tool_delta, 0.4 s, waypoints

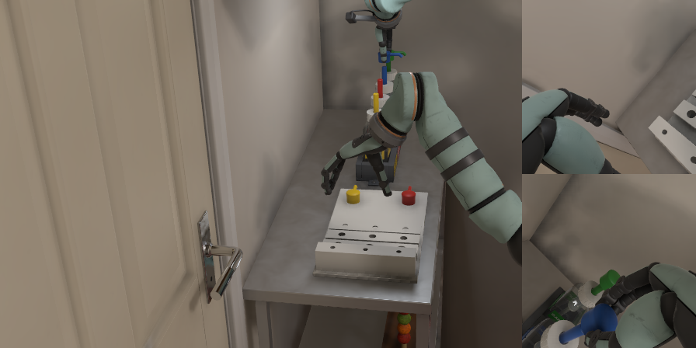R 249 606 1835, 1 100 5, 24 -5 97, 20, tips 13 23 104, 20 56 105, 5 55 105. L 120 638 1224, 0 100 -1, 95 0 -31, 81, tips 13 10 103, 18 -89 104, 3 -89 105. Base. Camera 828, -3 44 90, 100 7 0

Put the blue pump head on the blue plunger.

R500499527500500500485t503525490i498485495m500490496 L500500500500500500500 B500500500
